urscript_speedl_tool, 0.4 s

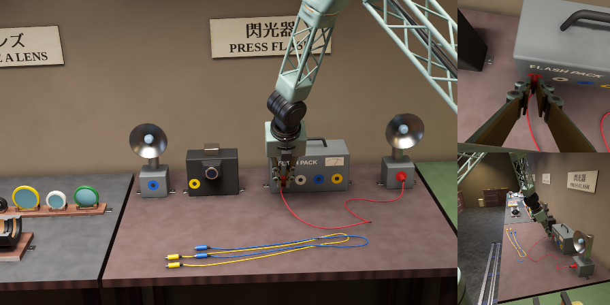R 137 893 1719, 0 90 43, 100 0 0, 14. Camera 962, -2 42 91, 100 4 0

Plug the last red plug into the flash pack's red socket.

speedl(in_tool([0.013, 0.000, 0.006, 0.01, 0.03, 0.01]), a=5)
rq_move(242)
